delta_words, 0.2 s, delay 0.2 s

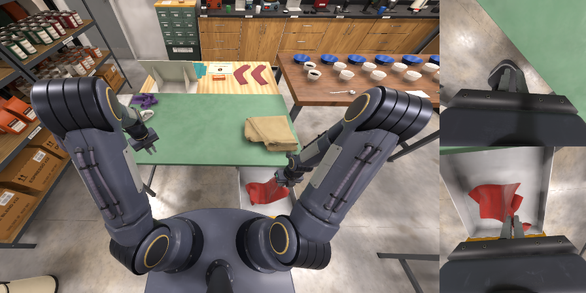R 317 730 273, 0 100 0, 100 0 -1, 4. L -335 608 397, 0 100 0, 75 0 66, 12. Base. Head 0 55. Camera 1590, 0 82 57, 100 0 0

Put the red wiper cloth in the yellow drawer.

R right 30 down 23 tipaway 0 close 4 L right 0 tipaway 0
